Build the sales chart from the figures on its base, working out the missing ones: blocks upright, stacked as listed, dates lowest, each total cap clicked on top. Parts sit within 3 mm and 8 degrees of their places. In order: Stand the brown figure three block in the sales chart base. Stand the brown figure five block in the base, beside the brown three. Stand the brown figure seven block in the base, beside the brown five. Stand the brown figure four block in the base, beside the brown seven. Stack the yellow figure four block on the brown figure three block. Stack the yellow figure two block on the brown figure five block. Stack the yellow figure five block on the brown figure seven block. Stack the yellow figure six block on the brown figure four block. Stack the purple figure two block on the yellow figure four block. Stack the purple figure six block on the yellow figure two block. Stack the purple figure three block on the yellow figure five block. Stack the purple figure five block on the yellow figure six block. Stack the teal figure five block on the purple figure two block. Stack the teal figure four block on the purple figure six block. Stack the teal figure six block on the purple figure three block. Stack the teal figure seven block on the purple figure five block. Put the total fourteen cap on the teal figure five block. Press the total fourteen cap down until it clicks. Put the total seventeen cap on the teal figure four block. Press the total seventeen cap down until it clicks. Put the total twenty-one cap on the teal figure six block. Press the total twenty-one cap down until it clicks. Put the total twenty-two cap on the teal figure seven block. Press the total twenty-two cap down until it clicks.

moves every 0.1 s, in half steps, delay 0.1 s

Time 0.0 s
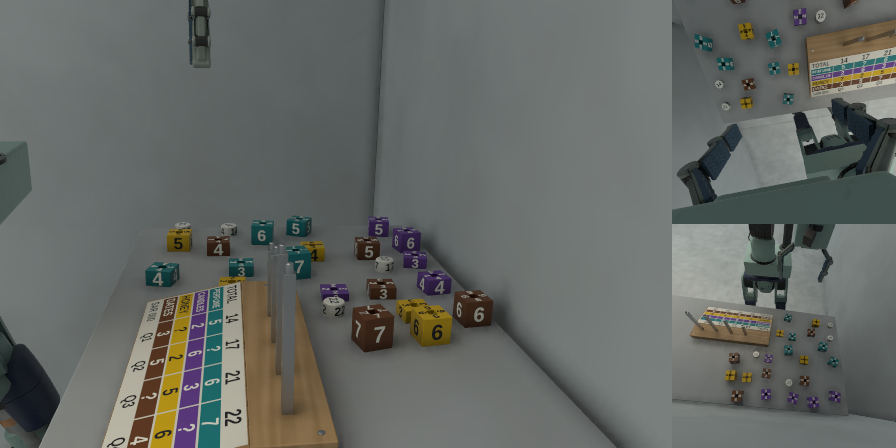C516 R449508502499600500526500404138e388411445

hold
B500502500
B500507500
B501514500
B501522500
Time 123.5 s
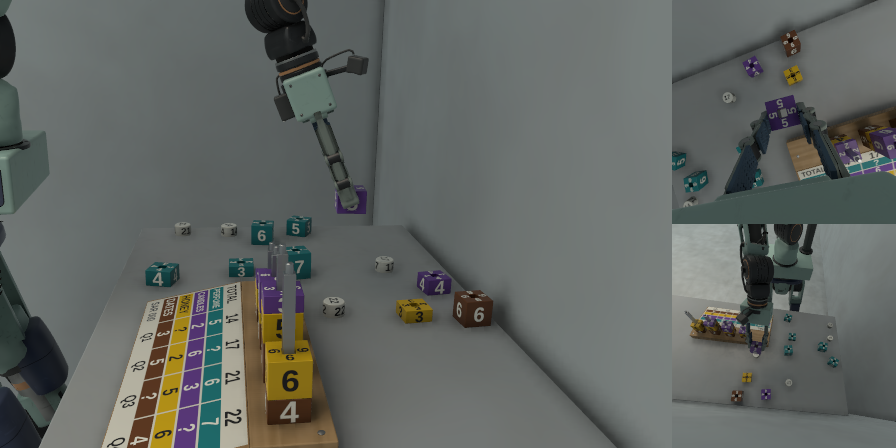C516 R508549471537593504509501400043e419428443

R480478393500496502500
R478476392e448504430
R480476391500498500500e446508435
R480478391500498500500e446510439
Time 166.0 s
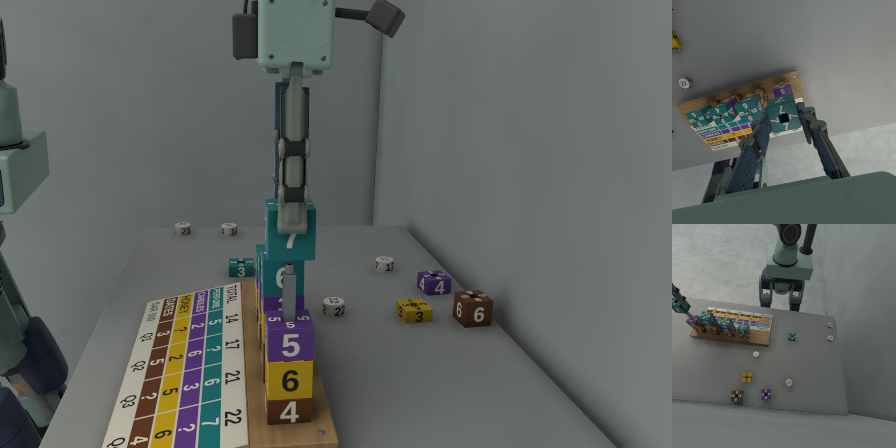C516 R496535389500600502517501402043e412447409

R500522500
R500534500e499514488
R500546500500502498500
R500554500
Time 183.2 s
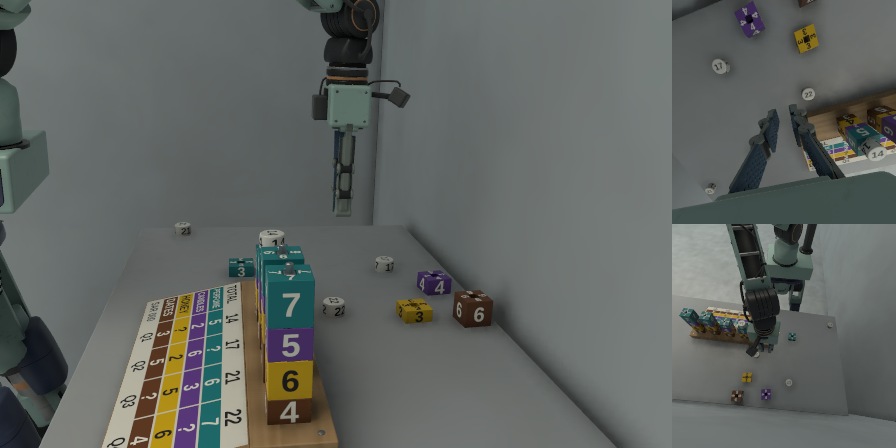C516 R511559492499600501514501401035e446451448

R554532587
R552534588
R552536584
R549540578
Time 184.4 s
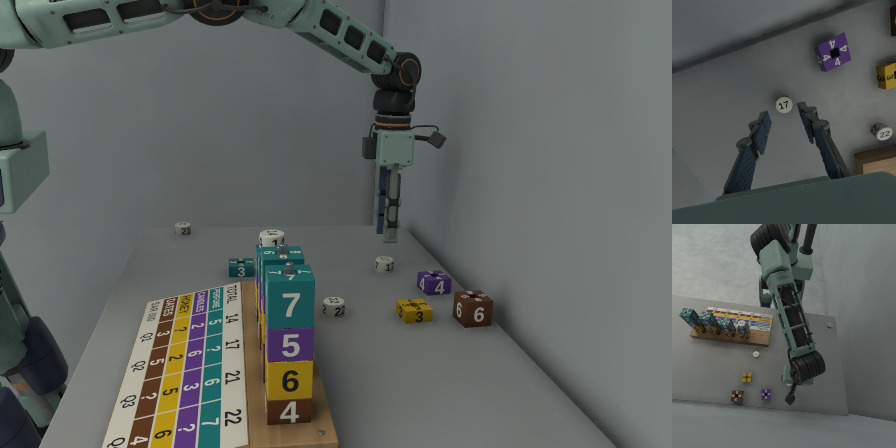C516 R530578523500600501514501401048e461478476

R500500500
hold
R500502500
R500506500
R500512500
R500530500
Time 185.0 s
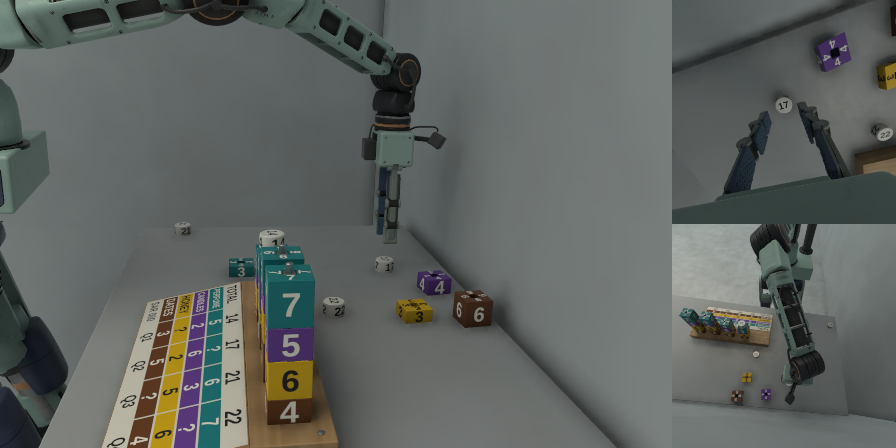C516 R530579523500600501514501401048e462479476

R498548500e508532497
R500556500
R500552500500502500474
R500534500
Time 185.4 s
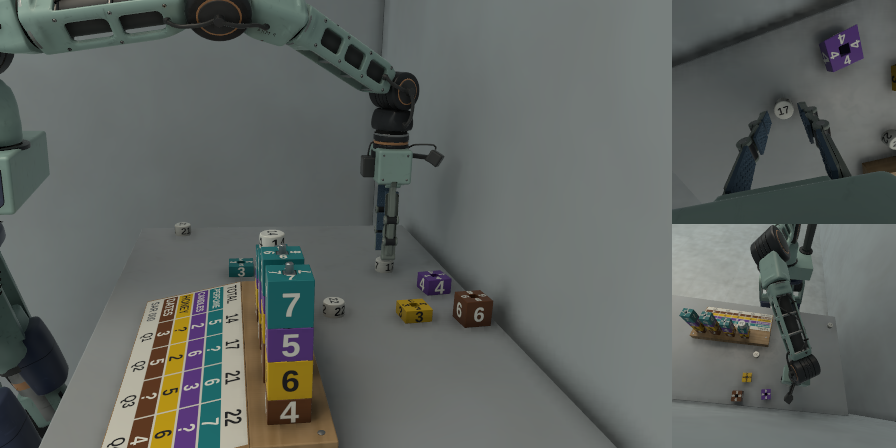C516 R530589523499600500513501401048e463486477

R500516502
hold
R500502500
hold
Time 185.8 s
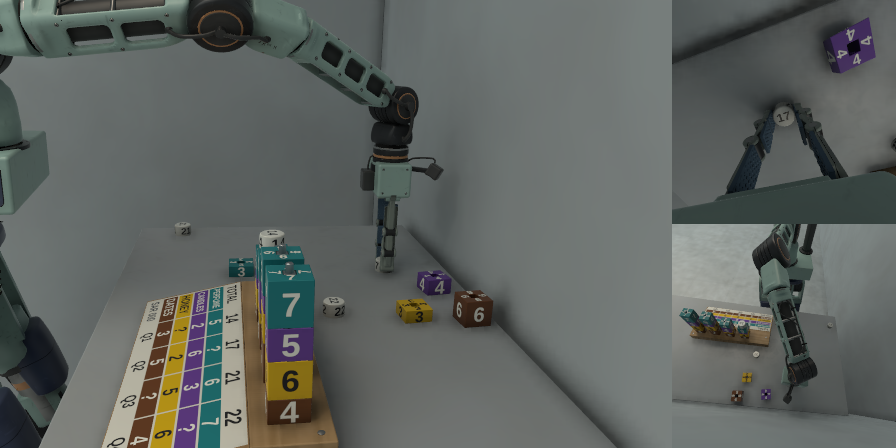C516 R530592523500600500513500401033e463487477

hold
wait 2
R500498500
R500492500
R498474498
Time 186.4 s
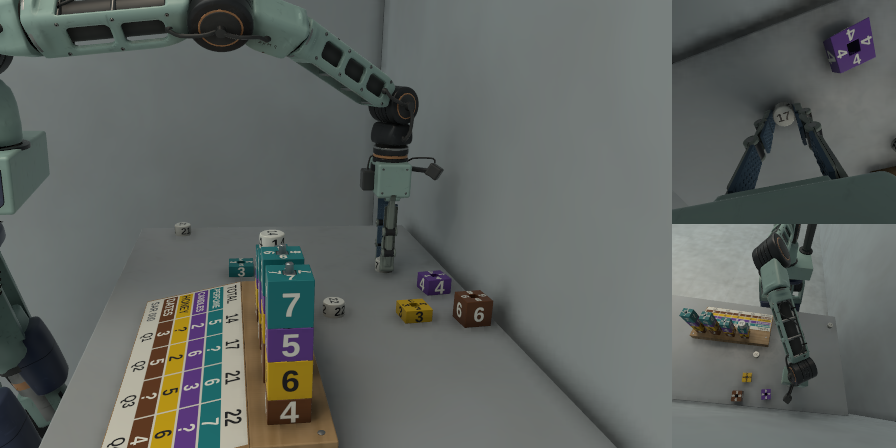C516 R530592523500600500513500401033e463487477

R495454494
R493430485502498500500
R487416471
R482412453500498502500
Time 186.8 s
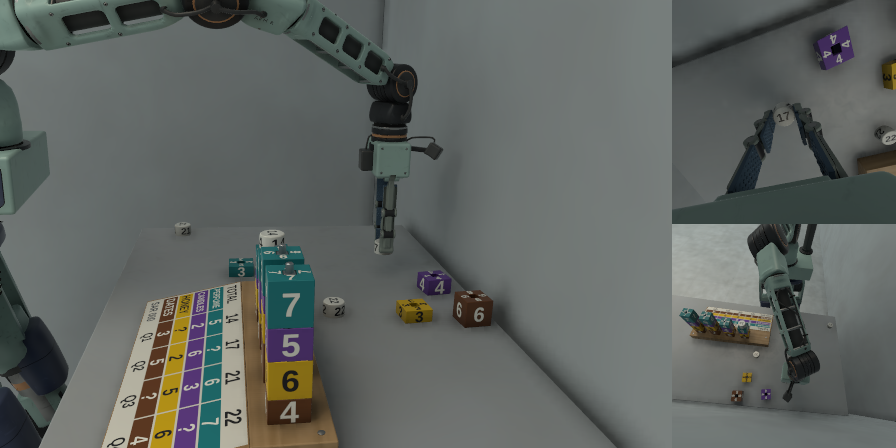C516 R529581520500600501514501401033e462479474

R474420438498496502500e472432438
R467432423498494502500
R460446413500494502500
R457460407500494502500
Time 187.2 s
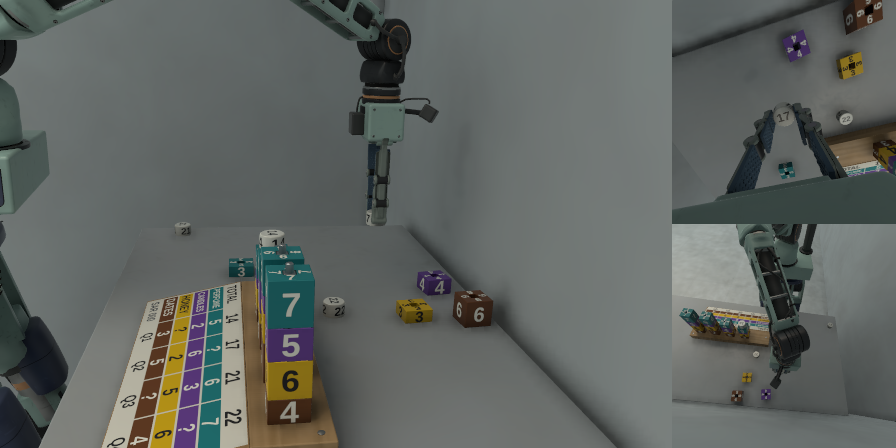C516 R522563504500600501518501402033e453460457

R457468401500494502500
R455472400500494502500
R455472402500494502500e448460434
R455472402498494502500e446464437
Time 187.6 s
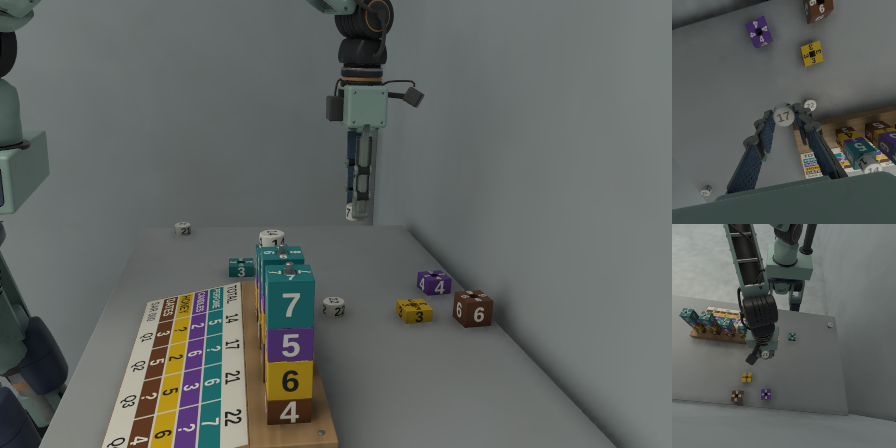C516 R512556482500600501522501402033e442449442

R457474401500494502500
R457474399500494502500
R457474401500494502500
R455474402498494500500
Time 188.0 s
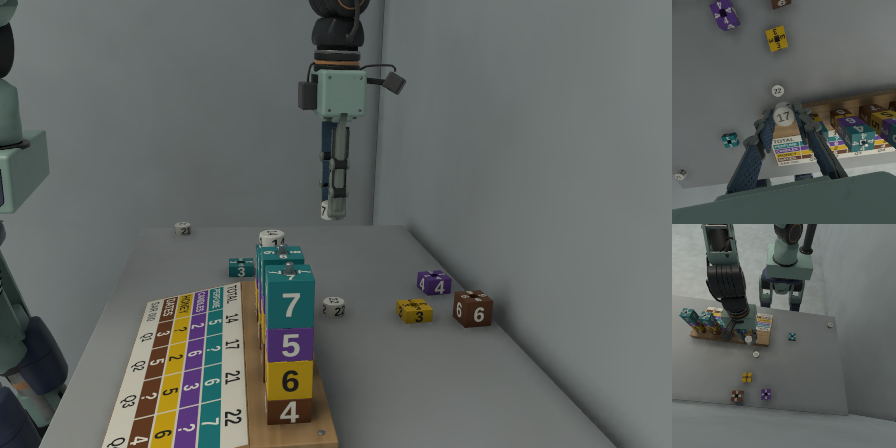C516 R503550461500600502527502404033e429441431

R457474401498494500500e438478459
R457476403500494502500e442486459
R457484405500494502500e447490465
R462494417e455492470
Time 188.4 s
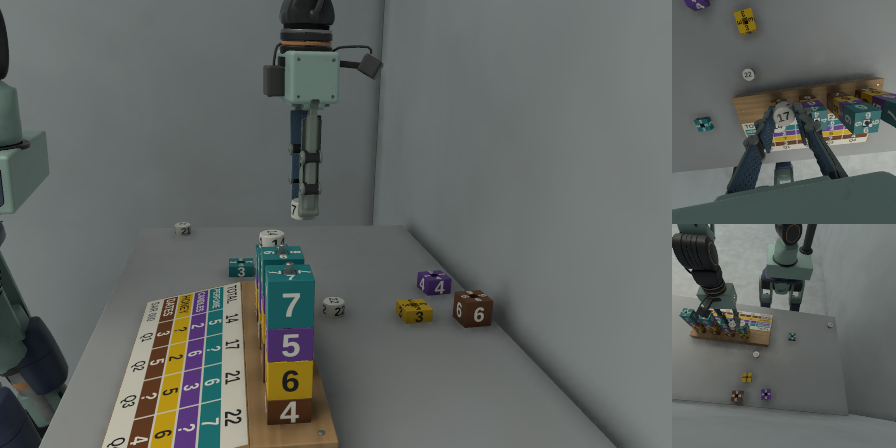C516 R494546440500600502531501405033e416437422

R470502432498496500500
R480512454
R487518471500498502500
R495516486
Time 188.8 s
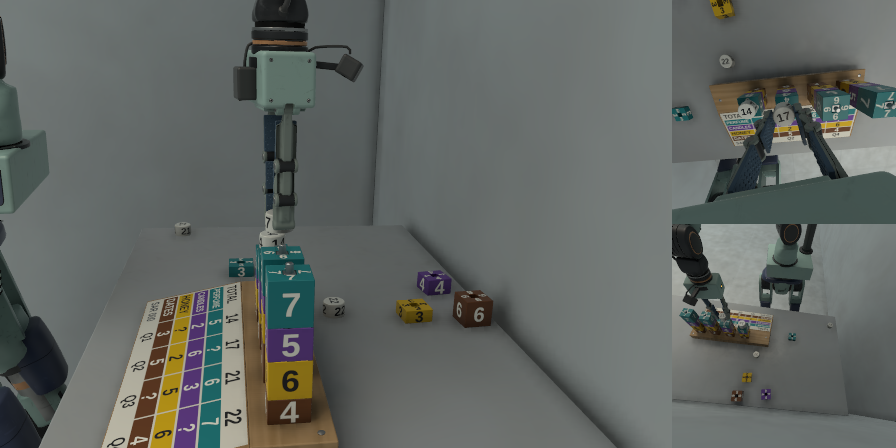C516 R489547429500600502533501406033e411437418

R500510496
R500504500
hold
hold
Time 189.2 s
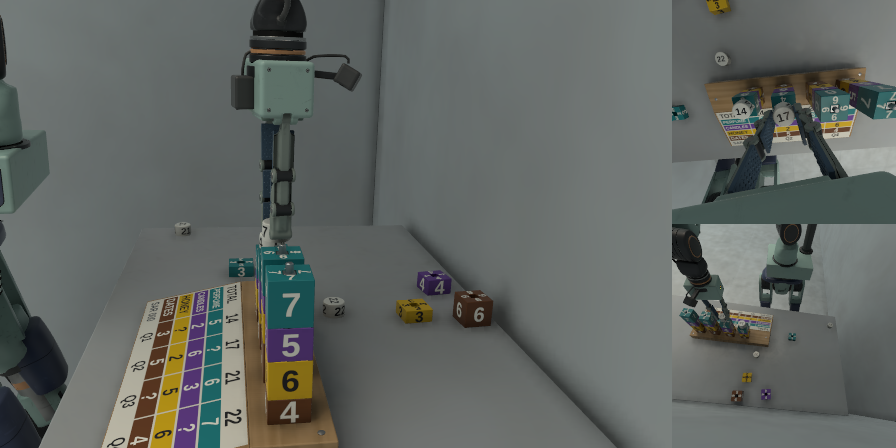C516 R488549428500600501533501406033e411438418

R500502500
R500504500
R502510500500504500500
R502512500498510500500
R500512500498516500500
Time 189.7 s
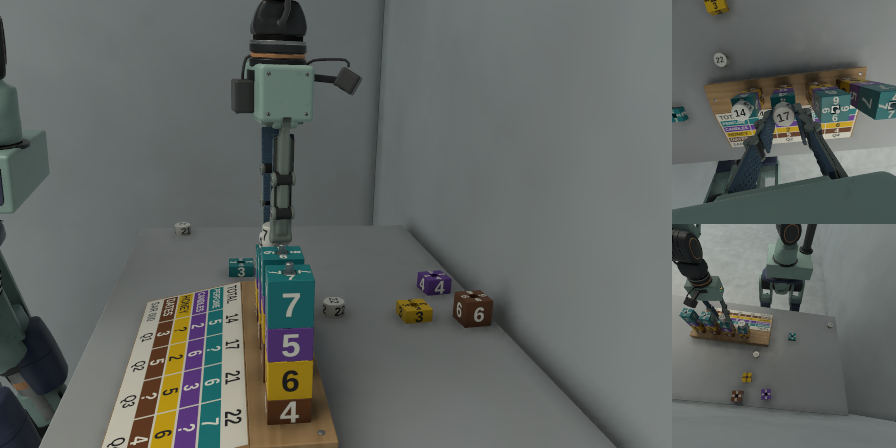C516 R489551428500600501530501405033e412438418

R500512500500522498500
R500510500500522498500
R500508500500516500500
R500506500500510500500
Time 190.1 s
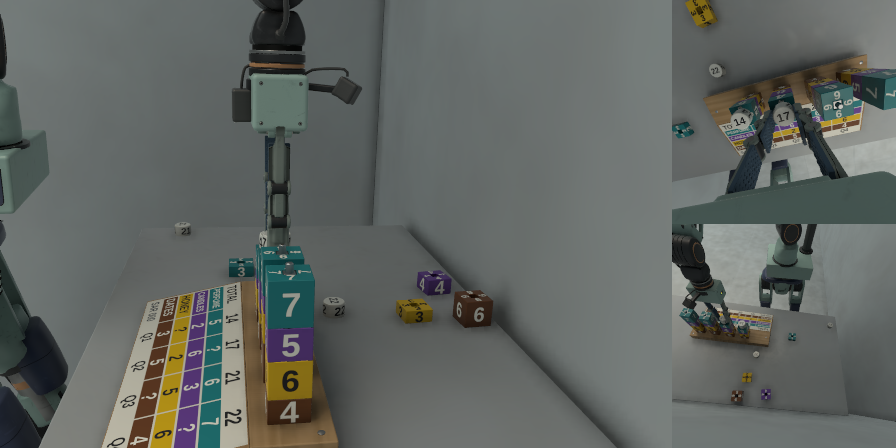C516 R489553428500600501516501401033e413438419

R500502500500506500500
hold
hold
R500502500500500500515
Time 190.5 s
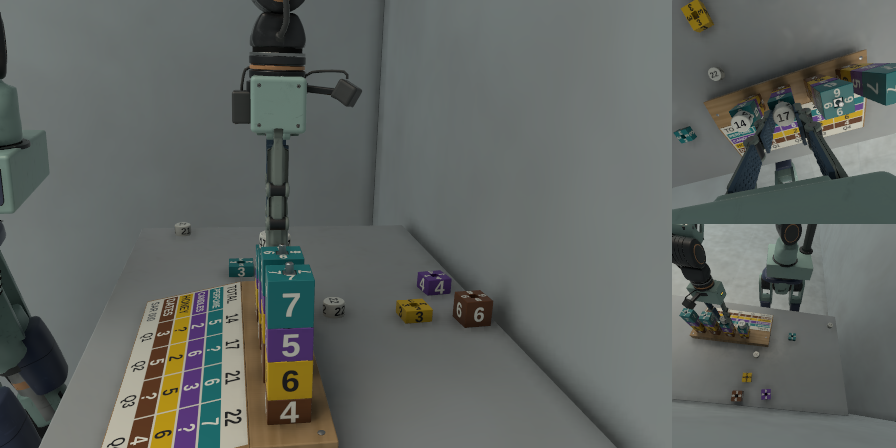C516 R489553428500600501513501401033e413438419

hold
hold
hold
R500498500
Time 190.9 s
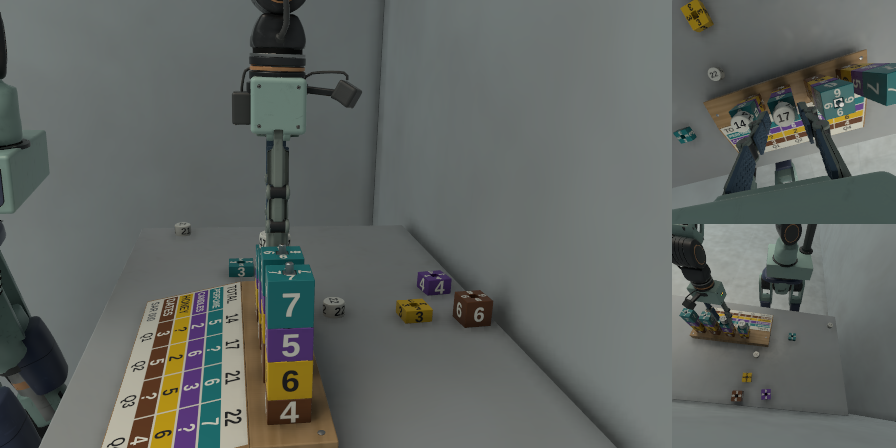C516 R489553428500600501513501401048e413438419

R500494500
R500490500
R500480500
R500474500
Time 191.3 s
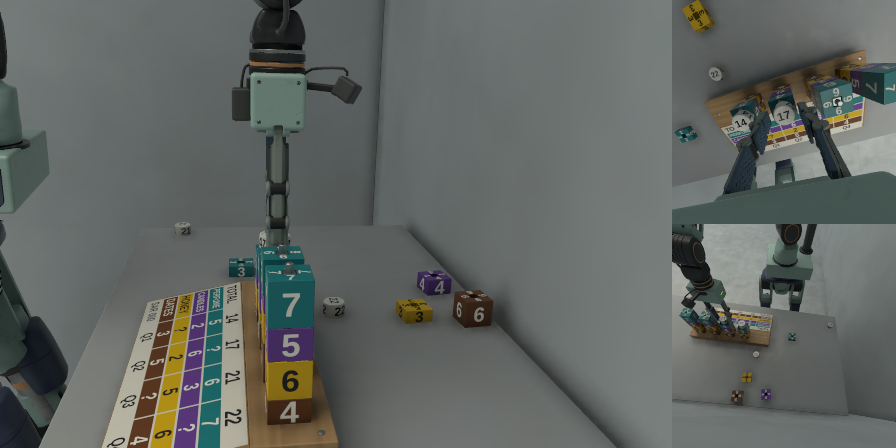C516 R488552428500600501513501401048e413437420

R500478500
R500490500e495502494
R500496500e497506494
Re500502498
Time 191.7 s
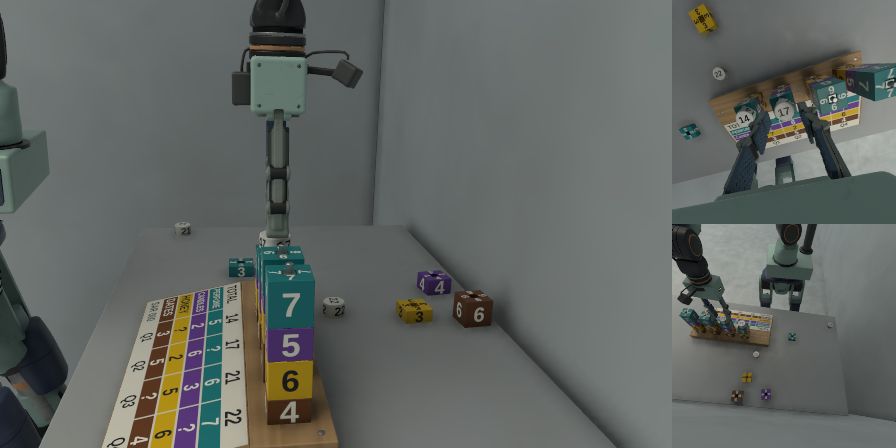C516 R489548428500600501513501401048e411436420

hold
R500500500500500500460
R500502500500500500460
R500500500500500500460
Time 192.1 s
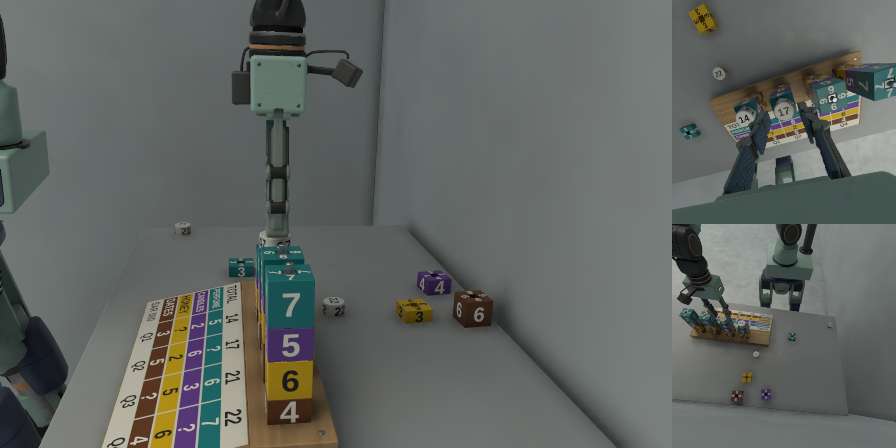C516 R489548428500600501513501401041e411436420

R500500500500500500460
hold
hold
hold
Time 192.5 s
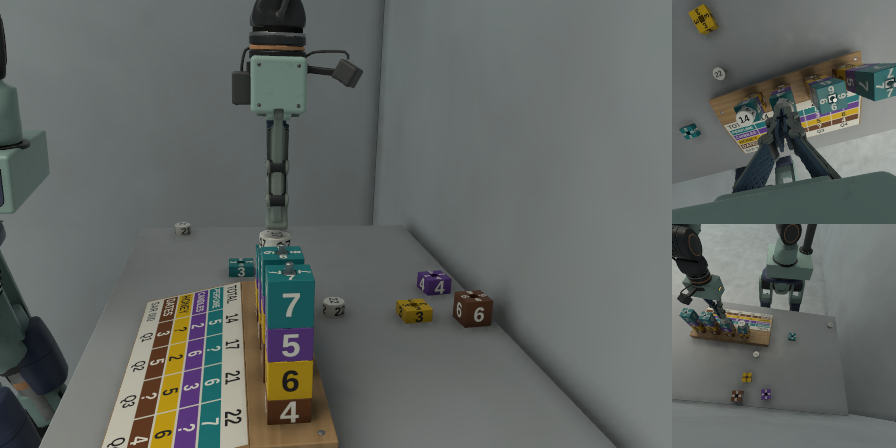C516 R489548428500600501513501401000e411436420

hold
hold
R500504500
R500510500
R500516500
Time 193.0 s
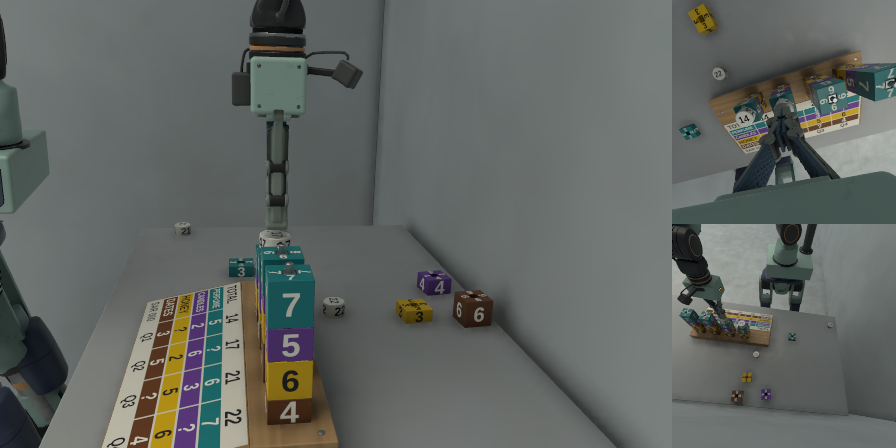C516 R489549428500600501513501401000e411436420

R500522500
R500524500
R500530500
R500534500
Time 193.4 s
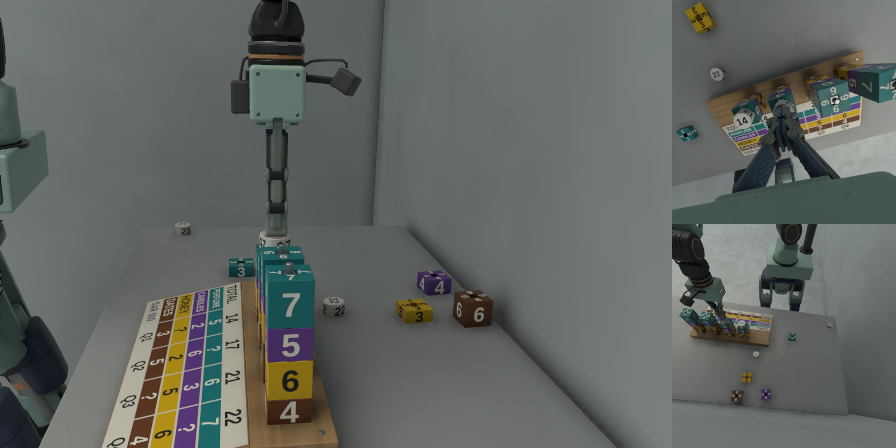C516 R488550428501600500513500401000e412437420

R500536500502500502500
hold
hold
R500534500
R500528500
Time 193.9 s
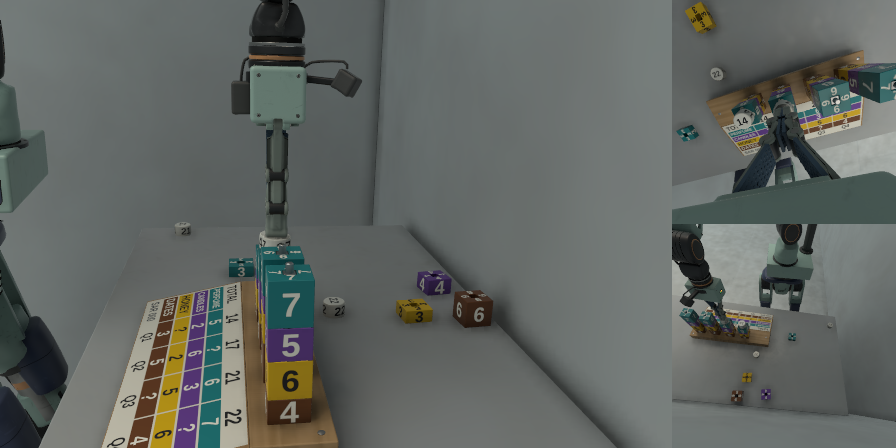C516 R488550428500600501513500401000e413437419

R500512502
R499492506
R492474521500498500500
R482458540500496500500
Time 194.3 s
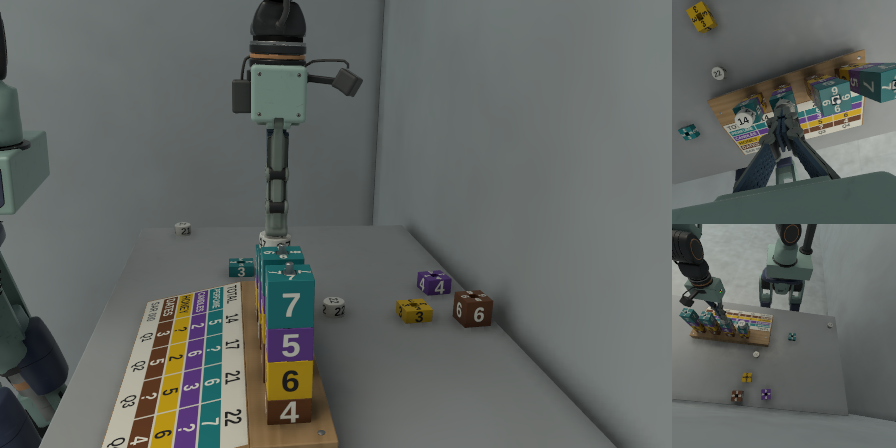C516 R488549429500600501513501401000e412437420

R470466563500496500500e476466528
R463484582500494500500e479468534
R458500594500494500500e487470539
R455508600500494502500e494474541
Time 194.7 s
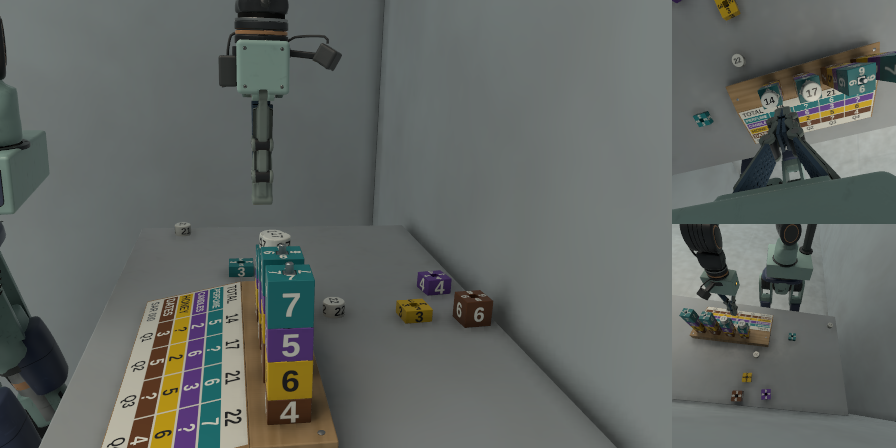C516 R481544443500600501517501402000e407430426

R455514600500492502500e499480538
R457520598502492500500e503484538
R457522598502494500500e507486537
R457522598502494500500e513490537
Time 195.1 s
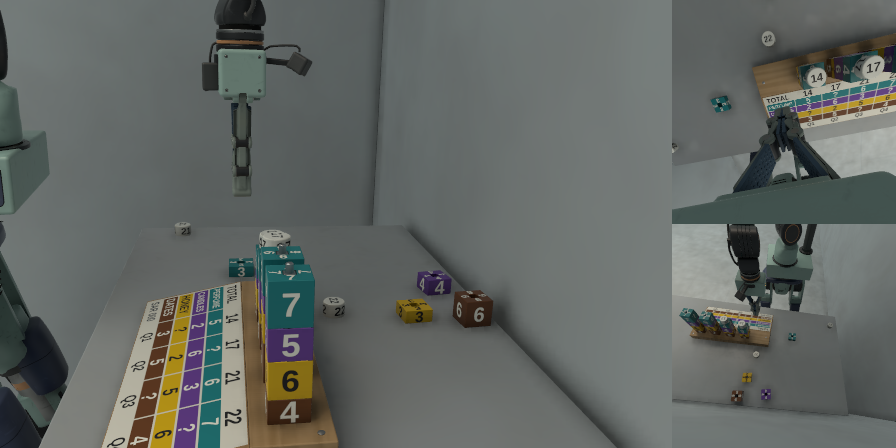C516 R470548468500600500523500403000e407424438

R455522600502492502500e518492539
R455522598500492502500e522496540
R455524600500492500500e526500540
R457524600502494500540
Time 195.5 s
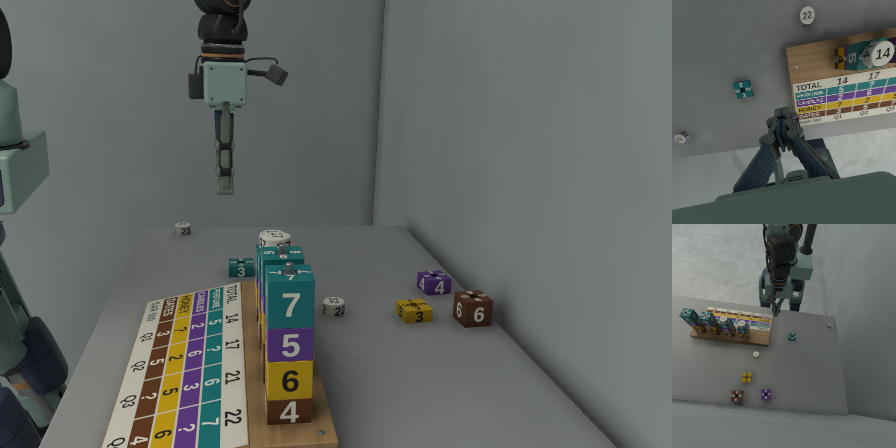C516 R460553489500600500529500404000e411422447

R457522598502494502540
R457522600502492500540
R455524598502492500540
R455524600502494500531e539514555
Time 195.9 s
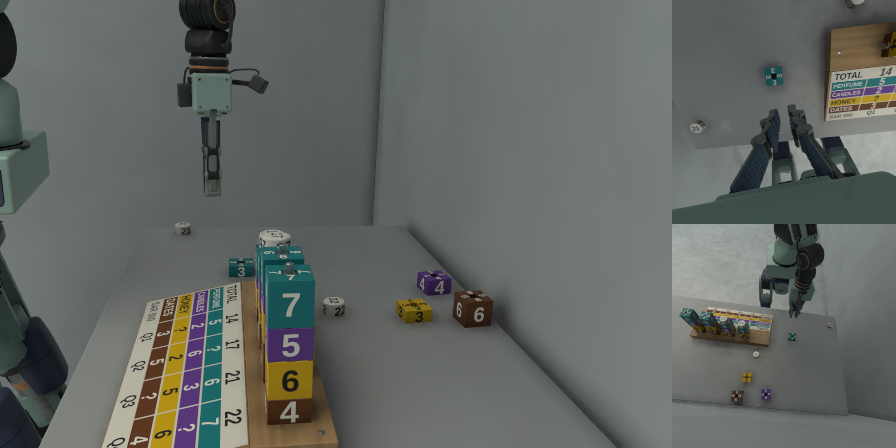C516 R452557508500600500533500406024e417423456

R457522598502494500500
R457522598502492502500
R455522598502492502500
R457522598500494500500
